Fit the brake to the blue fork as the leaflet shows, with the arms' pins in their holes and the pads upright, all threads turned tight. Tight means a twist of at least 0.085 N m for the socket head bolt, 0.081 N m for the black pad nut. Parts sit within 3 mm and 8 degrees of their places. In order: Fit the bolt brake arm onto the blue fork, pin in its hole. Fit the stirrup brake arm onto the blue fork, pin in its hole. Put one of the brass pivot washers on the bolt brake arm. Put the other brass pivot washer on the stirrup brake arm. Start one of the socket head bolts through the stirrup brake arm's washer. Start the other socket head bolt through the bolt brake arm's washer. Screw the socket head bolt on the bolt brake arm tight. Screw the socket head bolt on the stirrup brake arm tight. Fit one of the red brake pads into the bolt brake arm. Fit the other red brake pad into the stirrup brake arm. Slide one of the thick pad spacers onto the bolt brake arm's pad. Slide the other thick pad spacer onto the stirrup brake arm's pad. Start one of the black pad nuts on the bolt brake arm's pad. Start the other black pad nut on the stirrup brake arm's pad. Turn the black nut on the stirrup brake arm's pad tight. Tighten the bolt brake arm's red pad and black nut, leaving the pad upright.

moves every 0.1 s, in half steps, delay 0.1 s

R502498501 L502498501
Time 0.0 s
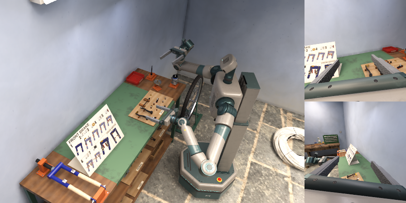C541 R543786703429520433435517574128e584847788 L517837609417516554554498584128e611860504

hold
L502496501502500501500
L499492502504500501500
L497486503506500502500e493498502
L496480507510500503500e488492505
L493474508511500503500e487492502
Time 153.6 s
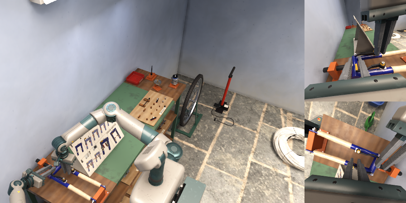C541 R390858485500600500401500514016e456775537 L366858494541542581589500455024e385818368

R490498476500360500500
R492498479500360500500e485520481
R492498479500360500500e487518481
R493498481500360500500e487516481
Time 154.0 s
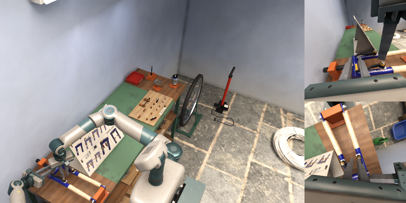C541 R388858480500600500423500436016e454779534 L366858494541542581589500455024e385818368

R494498484500360500500e488518484
R497496489500360500500e493514489
R500498492500360500500
R501498496500384500500
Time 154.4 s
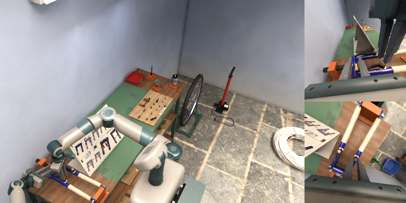C541 R387858477500600500497500400016e452781531 L366858494541542581589500455024e385818368

R501498498500428500500
hold
hold
R504498501
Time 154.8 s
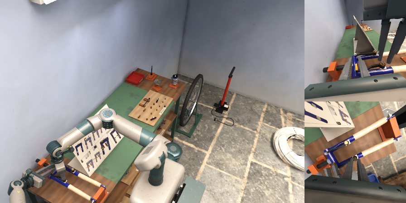C541 R386858477500600500547500412016e452782531 L366858494541542581589500455024e385818368

hold
hold
hold
R503498503
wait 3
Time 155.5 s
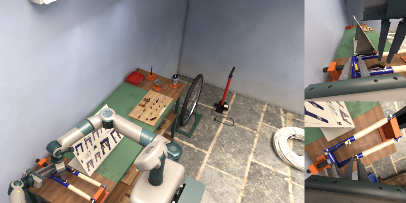C541 R386858477500600500547500412016e452782531 L366858494541542581589500455024e385818368

R504504501499500502500 L502510501
R506510502 L502522499
R505518504 L501532498
R504520501 L501530496500498500500
R502518501 L502520499
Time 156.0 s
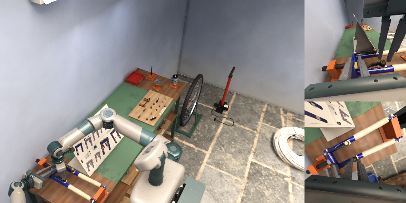C541 R387859477500600500547500412016e452783532 L366861493541542581589500455024e386820369

R502512499
L504500499500500500500
R504502501
hold
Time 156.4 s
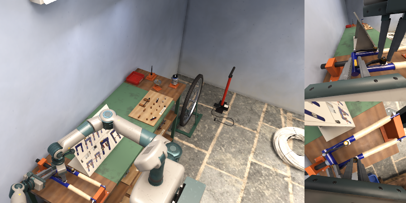C541 R387862477500600500547500412016e452785532 L366864493540542581590500455024e386822368

hold
hold
R504498501500500500484 L502498501500500500476
hold
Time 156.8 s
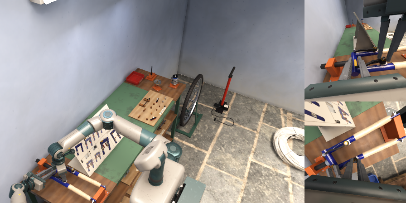C541 R387862477500600500547500412016e452785532 L366864493541542581589500455024e386822368

hold
hold
R504498501500508500500
R502498501500546500500 L504496501
